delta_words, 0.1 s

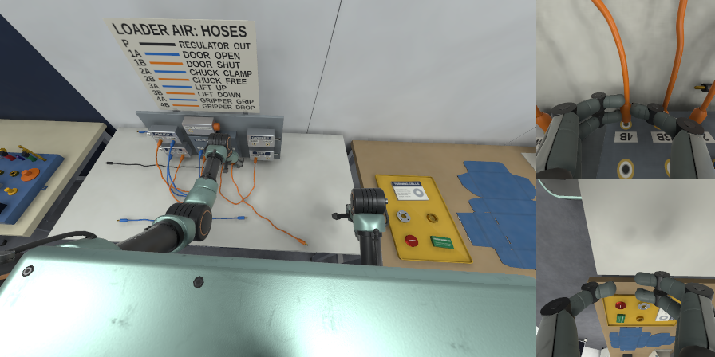R 320 660 185, 26 96 1, -3 0 100, 22, tips 0 -20 130, 12 19 131, -12 19 131. L -174 738 509, 2 97 25, -99 0 11, 6, tips 0 13 130, 12 -9 131, -12 -11 132. Base. Camera 787, 0 87 50, 100 0 0

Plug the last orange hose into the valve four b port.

R right 0 open 1t500500501i500501500m500500500 L away 5 tipaway 0 close 6t500486491i500512493m500514493 B500500500
